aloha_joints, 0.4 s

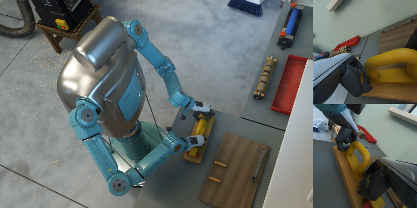R joints 52 38 -68 107 42 -53 35, 472 -68 32, -7 16 -98, 83 56 3, 3, tips 18 34 107, 19 59 108, 7 43 74. L joints 28 10 -49 109 -15 -99 80, 470 74 32, 12 -13 -98, -85 -53 -3, 2, tips 18 -34 107, 19 -59 108, 6 -43 74. Torso joints 287. Base. Camera 740 -649 1473, -32 43 -84, 92 36 -16
[0.497, 0.173, -0.858, 1.903, -0.270, -1.733, 1.393, 0.03, 0.018, -0.034, 0.107, 0.019, -0.059, 0.108, 0.006, -0.043, 0.074, 0.904, 0.657, -1.184, 1.865, 0.727, -0.925, 0.603, 0.03, 0.018, 0.034, 0.107, 0.019, 0.059, 0.108, 0.007, 0.043, 0.074, 0.287, 0.000, 0.000, 0.000]

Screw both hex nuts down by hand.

[0.513, 0.326, -0.849, 1.977, -0.032, -1.508, 1.147, 0.00, 0.018, -0.036, 0.104, 0.019, -0.055, 0.106, 0.006, -0.043, 0.072, 0.779, 0.575, -1.109, 1.961, 0.353, -1.186, 1.049, 0.00, 0.018, 0.036, 0.104, 0.019, 0.054, 0.106, 0.007, 0.043, 0.071, 0.287, 0.000, 0.000, 0.000]
